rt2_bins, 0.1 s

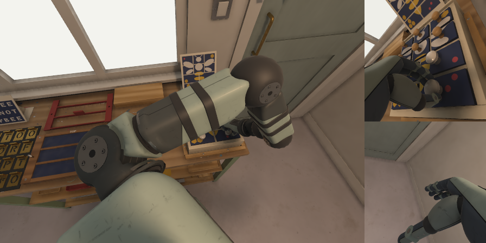R 430 -358 358, 0 0 -100, 100 0 0, 81, tips 13 -10 103, 18 89 104, 3 90 105, -11 90 102. L 474 144 104, 0 1 -100, -5 -100 -1, 23, tips 13 -20 104, 20 -55 105, 5 -56 105, -9 -36 47. Base. Head 47 58. Camera 102 48 713, 36 38 -85, 73 -69 0

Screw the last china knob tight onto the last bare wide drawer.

0 128 128 128 128 128 128 0 128 128 128 128 128 128 128 128 128 128 128 128 128 128 128 127 129 89 185 128 128 128 128 128 128 128 128 128 128 128 128 128 128 128 128 128
